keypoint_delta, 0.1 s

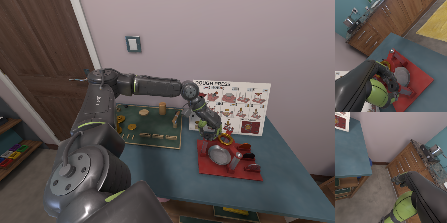R 497 323 -61, 0 100 0, 78 0 63, 96, tips 15 -12 123, 21 106 124, 4 106 125, -13 107 122, -28 104 102. L 170 424 370, 0 100 1, -93 0 36, 19, tips 15 -30 124, 24 -63 126, 6 -63 125, -10 -43 56, -22 -42 51. Base. Head 51 38. Camera 574, 0 62 79, 100 0 0

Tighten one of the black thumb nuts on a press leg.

R500500500500500500500500500 L501500501518499500480500496t501485495i498510497m500505498r500501500l500500500 B500500500
